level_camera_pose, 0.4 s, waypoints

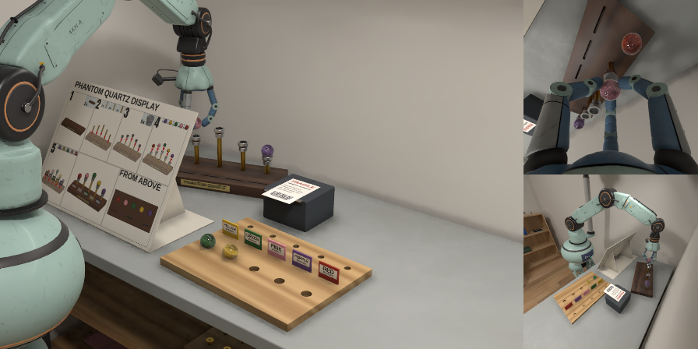R -163 542 1658, 0 100 0, 32 0 95, 26, tips 0 -21 145, 18 10 145, -18 10 145. Base. Camera 683, 0 38 92, 100 -1 0
R459636665500600500532500595026t500500500i500500500m500500500 B500500500

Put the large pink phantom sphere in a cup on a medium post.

R459638665500600500532500595011t500519490i475486484m524485485
